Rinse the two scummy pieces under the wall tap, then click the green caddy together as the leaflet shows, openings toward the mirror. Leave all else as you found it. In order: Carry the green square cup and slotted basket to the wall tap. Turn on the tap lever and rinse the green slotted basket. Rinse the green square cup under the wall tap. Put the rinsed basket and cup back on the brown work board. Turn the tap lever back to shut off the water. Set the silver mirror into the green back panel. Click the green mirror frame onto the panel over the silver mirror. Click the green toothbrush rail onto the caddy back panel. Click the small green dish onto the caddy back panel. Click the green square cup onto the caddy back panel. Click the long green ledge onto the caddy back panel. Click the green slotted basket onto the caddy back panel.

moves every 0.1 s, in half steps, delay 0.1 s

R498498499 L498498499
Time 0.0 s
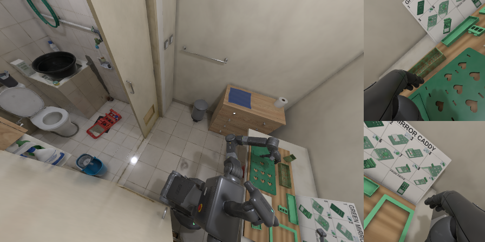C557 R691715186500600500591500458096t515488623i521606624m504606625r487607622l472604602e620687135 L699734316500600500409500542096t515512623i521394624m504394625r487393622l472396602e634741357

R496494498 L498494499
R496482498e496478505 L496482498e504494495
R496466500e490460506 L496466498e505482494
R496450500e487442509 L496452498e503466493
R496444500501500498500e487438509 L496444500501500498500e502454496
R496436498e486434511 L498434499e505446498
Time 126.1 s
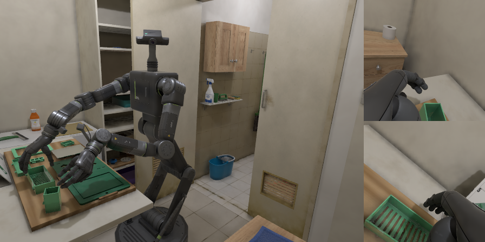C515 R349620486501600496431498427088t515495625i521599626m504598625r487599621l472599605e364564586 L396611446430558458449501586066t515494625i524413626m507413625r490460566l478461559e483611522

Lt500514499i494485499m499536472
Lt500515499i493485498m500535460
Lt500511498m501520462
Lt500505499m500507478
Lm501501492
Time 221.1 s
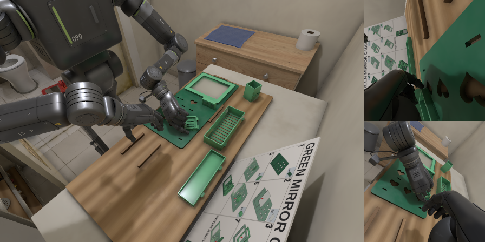C548 R465608340500600500573500568064t515507624i521587626m504587625r487586622l473588610e374558301 L498636372572569500501500600056t515502624i515405626m506456574r490460566l479461560e488604471

Lt500495500
Lt500495500i500503500
Lt500495500i500503500
Lt500495500i500503500
Lt500496500i500503500
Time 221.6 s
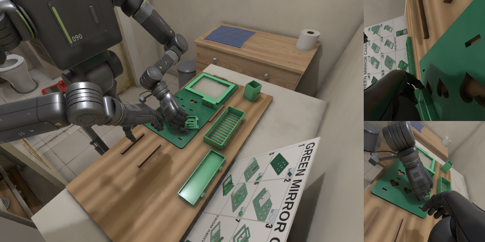C548 R465608340500600500573500568064t515507624i521587626m504587625r487586622l473588610e374558301 L498636372572569500501500600045t515493624i515411626m506456574r490460566l479461560e488604471

Lt500496500i500503500
Lt500501500i500499500
Lt500488499i500512500m500500499r500500499l500500499
Lt502473496i502527497m500500497r500500497l501500497
Lt503462492i503537493
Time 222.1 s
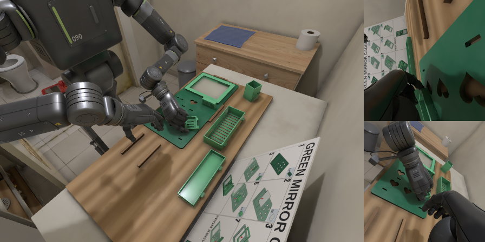C548 R465608340500600500573500568064t515507624i521587626m504587625r487586622l473588610e374558301 L498636372572569500501500600040t515490624i515414626m506456574r490460565l479461559e488604471

Lm500500497r500500497l501499497
Lt503462491i504538492m500500497r500500497l501500497
L500484502m500500497r500500497l500500498
L500458502i503538491m500500497r500500497l500500498e517486494
L501438508494496511500
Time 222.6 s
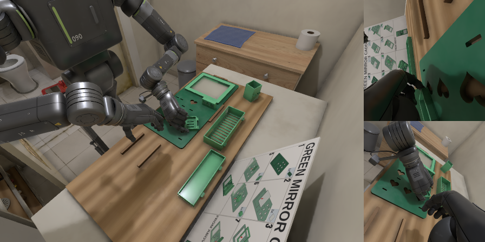C548 R465608340500600500573500568064t515507624i521587626m504587625r487586622l473588610e374558301 L498635372572569499501500600038t515488624i518414626m506456569r490460561l479461555e489603471

L505434519488488527500m500500497r500499497l500499498
L508448529480480544500
L509464536476474553500t504462490m500500497l500499498
L509478540474472557500r499499499
L511484540474472557500
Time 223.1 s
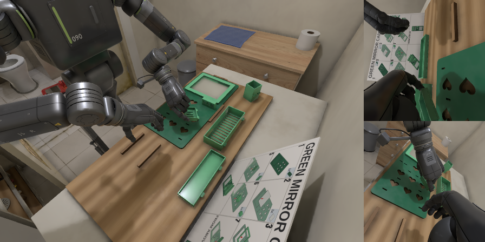C548 R465608340500600500573500568064t515507624i521587626m504587625r487586622l473588610e374558301 L498624378549587497486511598038t515489625i516415626m506456564r491459557l479460552e491601478

L511488540474472557500m500499499r499499499l500499499
L511490540474470559500
L511490540474472557500
L511490540474472557500r500498499
L510490542474472557500e486482573
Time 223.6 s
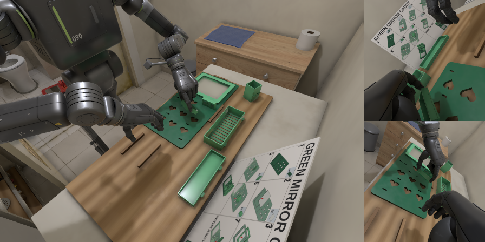C548 R465608340500600500573500568064t515507624i521587626m504587625r487586622l473588610e374558301 L499622386506598482456519588039t515489624i516415626m506455563r490458556l478458551e488599494

L510492542474472557500
L510494542474472557500
R498498502 L508496542474472559500
L507498539474474555500
L506504533477476547500
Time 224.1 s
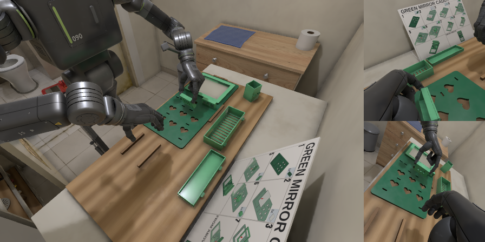C548 R465608340500600500573500568064t515507624i521587626m504587625r487586622l473588610e374558301 L500620394472587461432511573039t515489624i516415626m506455563r490457556l478458551e484596507

L505518525483482536500
L502532514491490521500
L499534506
L498522502
L498506500500500500500
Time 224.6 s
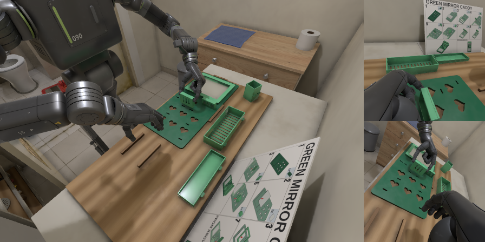C548 R465608340500600500573500568064t515507624i521587626m504587625r487586622l473588610e374558301 L500625399456572446422500563039t515489624i516415626m506455563r490457556l478458551e478595515

hold
hold
hold
hold
L498498498
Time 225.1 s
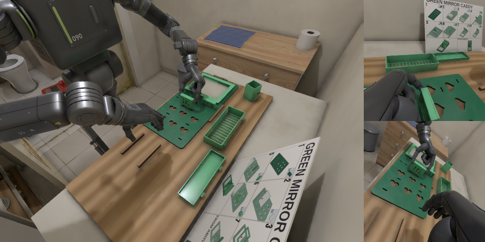C548 R465608340500600500573500568064t515507624i521587626m504587625r487586622l473588610e374558301 L500625399456572446422500563039t515489624i516415626m506455563r490457556l478458551e478595515

hold
hold
hold
hold
L500500502
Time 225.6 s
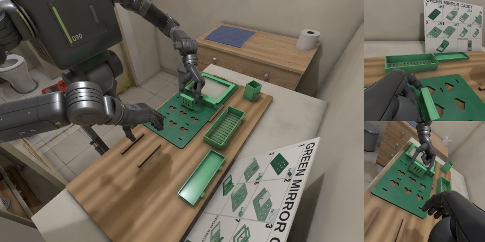C548 R465608340500600500573500568064t515507624i521587626m504587625r487586622l473588610e374558301 L500625398456572446422500563039t515489624i516415626m506455563r490457556l478458551e478595515

L498502502498500498500
L498506502
L496506499
L498508500
L498510502
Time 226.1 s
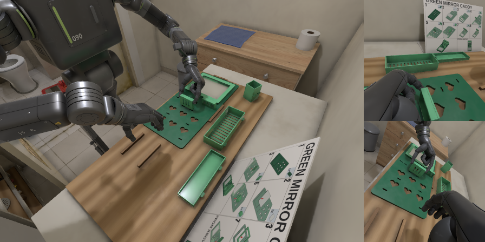C548 R465608340500600500573500568064t515507624i521587626m504587625r487586622l473588610e374558301 L500626399457572445422501563039t515489624i516415626m506455563r490457556l478458551e477595515

L500510502
L500510500
L500510500
L498510500
L498510502
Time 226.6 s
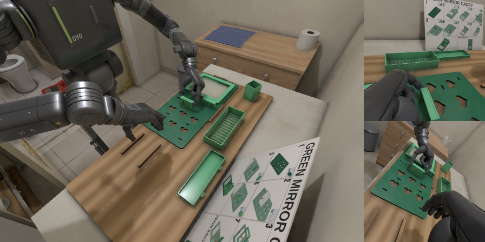C548 R464608340500600500573500568064t515507624i521587626m504587625r487586622l473588610e374558301 L500629399457572445422501563039t517489624i516415626m506455563r490457556l478458551e476596515

L498514502500500500500
L500498500
hold
Lt499462491
L498500500
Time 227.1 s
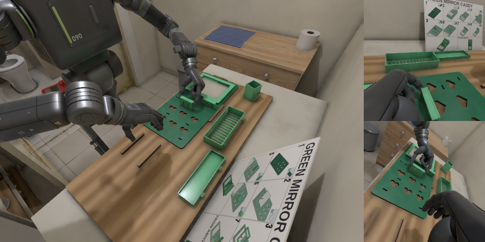C548 R464608340500600500573500568064t515507624i521587626m504587625r487586622l473588610e374558301 L500629399457572445422501563039t517489624i516415625m506455563r490457556l478458551e476596515

hold
hold
hold
L498502500
L498506502
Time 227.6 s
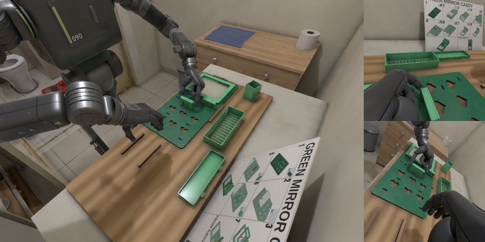C548 R464607340500600500573500568064t515507624i521587626m504587625r487586622l473588610e374558301 L500629399457572445422501563039t516489624i516415625m506455563r490457556l478458551e476596515

L498510502
L500514502
L500518500
L498522500
L498526500
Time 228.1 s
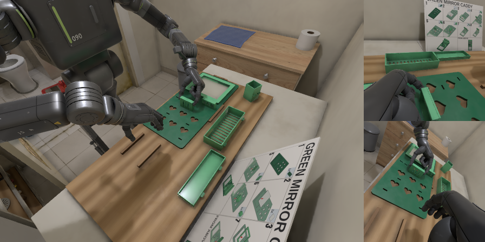C548 R464607340500600500573500568064t515507624i521587626m504587625r487586622l473588610e374558301 L500629399457571444422502563039t518489625i516415625m506455563r490457556l478458551e476596515

L498530502
L498534502t500461490i502537492
L498538502
L498538500
L503498496500500500500
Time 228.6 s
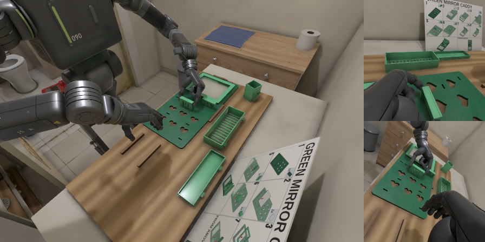C548 R464607340500600500573500568064t515507624i521587626m504587625r487586622l473588610e374558301 L500631399458571444422503563039t521489624i518415626m506455563r490457556l478458551e476596515

hold
L503496496
hold
hold
hold
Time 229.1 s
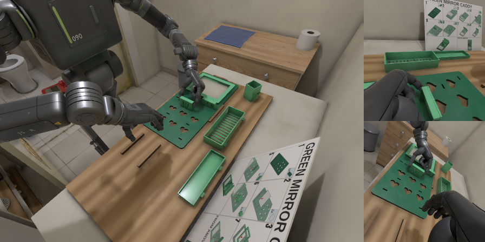C548 R464607340500600500573500568064t515507624i521587626m504587625r487586622l473588610e374558301 L500631399457571444422503563039t520490624i516416625m506455563r490457556l478458551e476596515

L502496498
L502494498
L502492498
L502490498
hold
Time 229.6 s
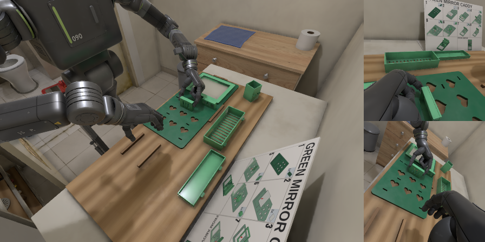C548 R464607340500600500573500568064t515507624i521587626m504587625r487586622l473588610e374558301 L500630399457571444422503563039t519490624i516416625m506455563r490457556l478458551e476596515

Lt501461490
hold
hold
L500498500500500500500
hold
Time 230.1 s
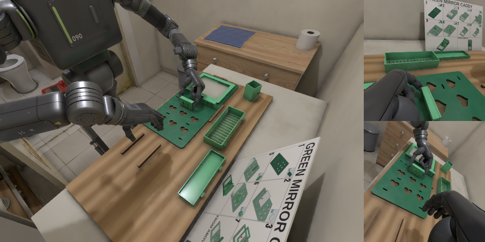C548 R464607340500600500573500568064t515507624i521587626m504587625r487586622l473588610e374558301 L500630398457571444422502563039t518490624i515416625m506455563r490457556l478458551e476596515

hold
hold
L500498500t502461490
hold
hold
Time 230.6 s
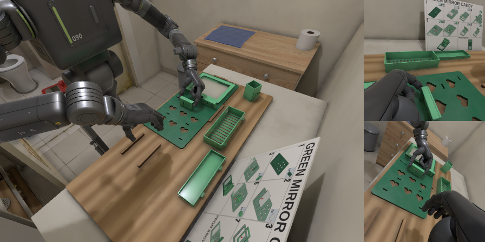C548 R465608340500600500573500568064t515507624i521587626m504587625r487586622l473588610e374558301 L500630399457571444422502563039t519490624i516416625m506455563r490457556l478458551e476596515

hold
hold
R509502511 Lt501479497i501519498
R519506525 Lt499500500i500500501
R531510539 Lt500501500i500499500
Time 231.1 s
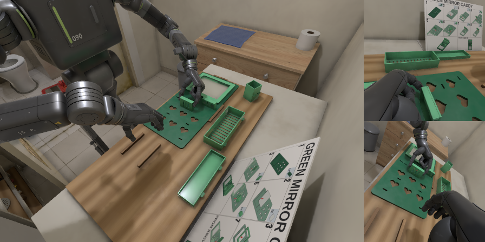C548 R465608341500600500573500568064t515507624i521587626m504587625r487586622l473588610e377558301 L500630398457571444422502563040t519490624i515415625m506455563r490457556l478458551e476596515

R535512541 Lt500501500i500499500
R529510536 L500496500t500501500i500499500
R520506527 L502492500t500501500i500498500
R510502516 Lt499509500i500492500m500501504r500502504l500501503
R503500506 L500492500t497512500i500491500m500501507
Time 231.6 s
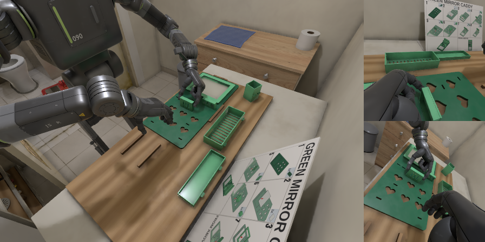C548 R472610349500600500573500568064t515507624i521587626m504587625r487586622l473588610e384560303 L501630399457571444422502563046t519494624i515412626m506455563r490457556l478458551e476596515

L503484506t497508500i500494500m500501507r500502507l501502506
L509468511t498501500i500500499m500500506r500500504l501501503
L514456518t499497500i500502500m500500504r500500504
L513448520m500500503l500500502
L512454518r500500502
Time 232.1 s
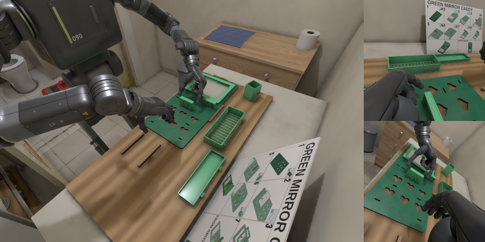C548 R472611350500600500573500568064t515507624i521587626m504587625r487586622l473588610e385560303 L503624401457571444422503563056t515502625i515406625m506457573r490459563l479460556e479591518

L508464513r500500502
L503480506l500500502
Lr500501501
Ll501500501
hold
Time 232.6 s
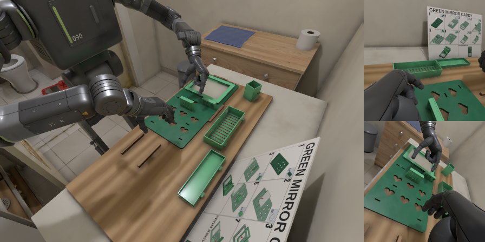C548 R472611350500600500573500568064t515507624i521587626m504587625r487586622l473588610e385560303 L504618403457571444422502563055t515501625i515406626m506457574r490459566l478461559e481588520

hold
hold
hold
R498498498
hold
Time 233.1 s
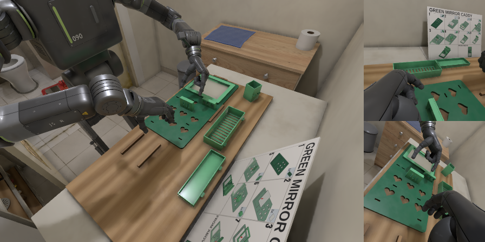C548 R472610350500600500573500568064t515507624i521587626m504587625r487586622l473588610e385560303 L504618403457571444422502563055t515501625i515406626m506457574r490460566l479461559e481588520

hold
hold
hold
Lt500501500i501498500m500500504
Lt500504500i504494500m499495523
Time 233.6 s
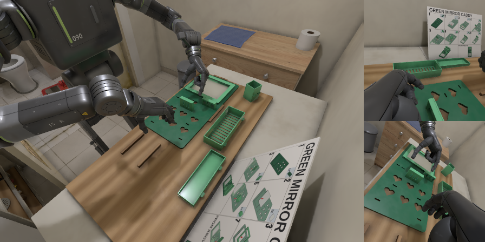C548 R472610350500600500573500568064t515507624i521587626m504587625r487586622l473588610e384560303 L504618403457571444422502563055t515501625i515406626m506457574r490460566l479461559e481588520

Lt500508499i507491499m499476542
Lt500509498i507491498m500445543
Lt500507499m501445526
Lm502465506
Li501499500m501485500
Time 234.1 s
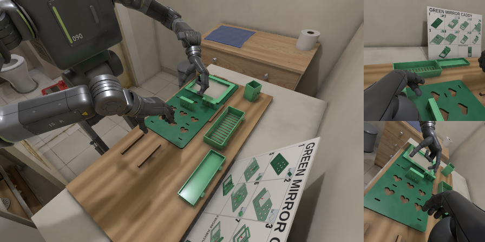C548 R472610350500600500573500568064t515507624i521587626m504587625r487586622l473588610e384560303 L504618403457571444422502563096t515512623i523394624m506403626r490460566l479461559e481588520

hold
hold
hold
hold
L502496500500500498500t500497501i500502501
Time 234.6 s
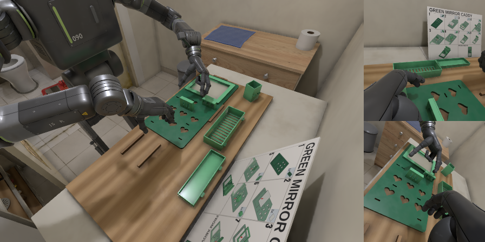C548 R472610350500600500573500568064t515507624i521587626m504587625r487586622l473588610e384560303 L504618403457571444422502563096t515512623i524394624m507394625r490460566l479461559e481588520

L514486504500508488500t500489501i500510501m500506500
L527472506499518478500t500484501i500515501m500512500
L543458508499528464500t500487500i500512500m500512500
R498498498 L553454509498536455500t500495500i500509500m500512500
L561460512497542447500t500495500m500505500
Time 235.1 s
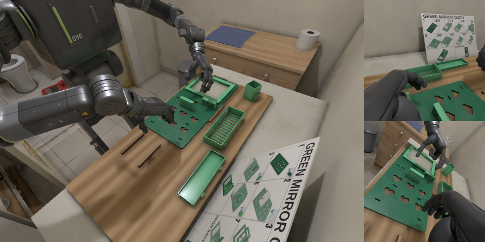C548 R472610350500600500573500568064t515507624i521587626m504587625r487586622l473588610e384560303 L511613405463578449432515572074t515496624i524409625m506406625r490460566l479461559e487580520

L565474513496544445500m500505500
L567486513496544443500t500494500m500502500
L567492513496546443500t501484499i499507500m500508499r500500498l500500498
L567496515496546441500t500497500i500501500m500502500r500499500l500501500
L565498515496546441500t500505500i500499500r500500501l500500501
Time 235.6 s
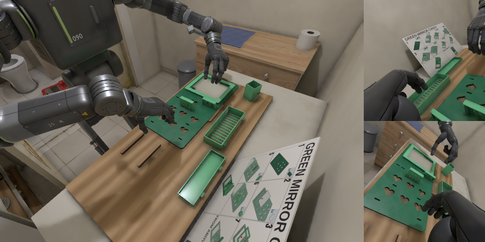C548 R472610349500600500573500568064t515507624i521587626m504587625r487586622l473588610e384560303 L526609408481588457470537588059t515488624i524415626m506414625r490460565l479461559e490580517

L567498515496546441500r500500501
L565498515498546441500
L565498515498544441500
L564500517496544441500
L566500517496546441500
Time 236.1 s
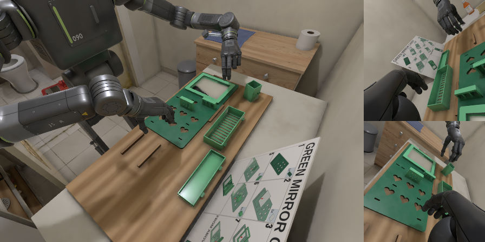C548 R473610349500600500573500568064t515507624i521587626m504587625r487586622l473588610e384560303 L545609412511589456528540587064t515493624i524414626m506414625r490460566l479461560e495584505

L566502517498546441500
L566510517498546441500
L564524517498544443500
L559536514497540449500
L551540513498534455500
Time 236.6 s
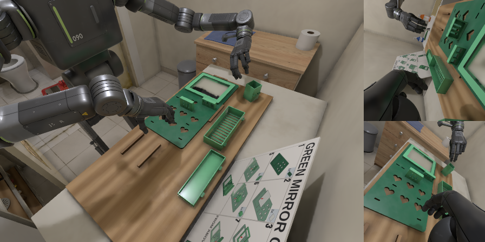C548 R473610349500600500573500568064t515507624i521587626m504587625r487586622l473588610e384560303 L562612416532578446572518567064t515493624i524414626m506414625r490460566l479461560e502583494

L539538511499526464500
L527530508500520474500
L514514504500510486500
L504504501501504494500
hold
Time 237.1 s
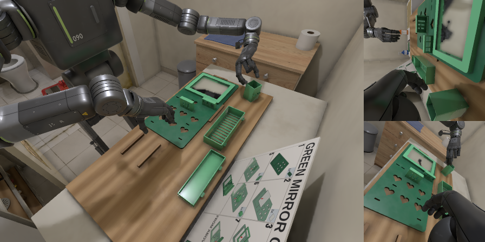C548 R473610349500600500573500568064t515507624i521587626m504587625r487586622l473588610e384560303 L570619418538569439585501553064t515493624i524414626m506414625r490460566l479461560e504582488

hold
L496496499
hold
hold
L498506498
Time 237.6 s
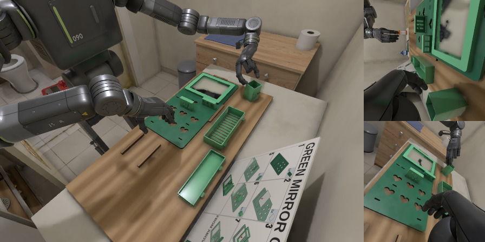C548 R473610349500600500573500568064t515507624i521587626m504587625r487586622l473588610e384560303 L570619418538569439585500553064t515493624i524414626m506414625r490460566l479461560e504582488

L499516494
L497528490
L498534488
L499536490
L501530492
